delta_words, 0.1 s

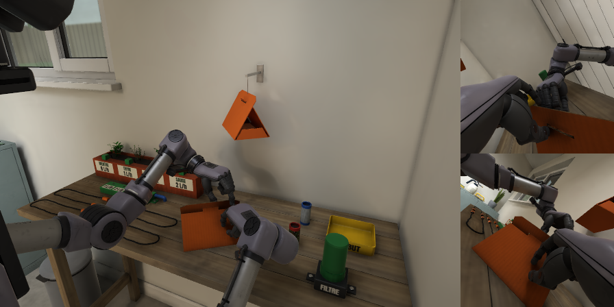R -17 494 675, -34 75 57, -38 -66 64, 3, tips 15 33 124, 22 59 125, 5 44 74, -11 40 66, -27 38 59. L -24 433 717, 37 89 -28, -79 46 41, 29, tips 15 -16 124, 23 -77 126, 5 -44 74, -11 -40 66, -27 -38 59. Base. Camera 549, -1 36 93, 100 2 0

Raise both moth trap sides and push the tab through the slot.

R down 1 open 1t500500500i500500500m500500500r500500500l500500500 L right 1 down 3 near 6 tipaway 0 close 1t501499500i500500500m500500500r500500499l500500500 B500500500
